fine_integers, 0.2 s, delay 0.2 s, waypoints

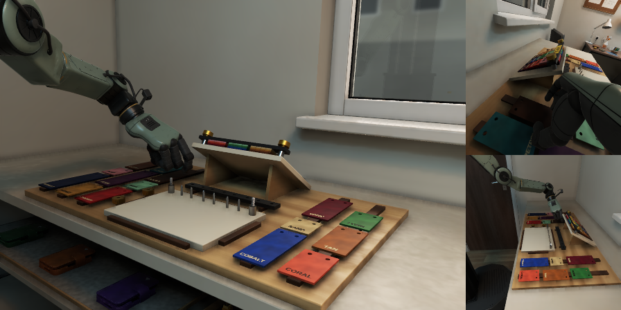R 713 -83 41, 35 -12 -93, -31 -95 0, 36, tips 21 18 135, 20 94 137, 8 52 90, -14 48 80. Camera -167 -533 277, 93 31 -20, 32 -95 3
71290,-8280,4126,29887,-4814,5770,3568,2062,1827,13543,2032,9397,13707,804,5213,8990,-1353,4831,7978

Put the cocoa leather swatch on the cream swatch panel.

70910,-8408,2726,29881,-4699,5814,3527,1955,1825,13611,2097,9401,13639,806,5215,9002,-1355,4831,7988
